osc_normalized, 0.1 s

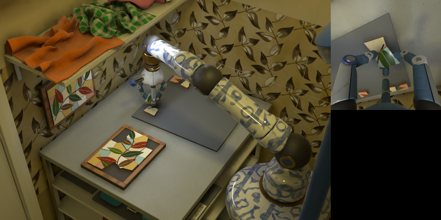R 669 -132 58, 3 -1 -100, 63 -77 3, 43, tips 0 -31 146, 25 14 146, -26 15 147. Base. Camera -162 1028 1206, 42 -63 -65, -84 -55 -1

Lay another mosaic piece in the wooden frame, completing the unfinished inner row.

[-0.035, 0.153, 0.014, -0.020, -0.014, 0.132, 0.60, 0.000, 0.000, 0.000, 0.000, 0.000, 0.000, 0.000, 0.000, 0.000, 0.000, 0.000, 0.000]
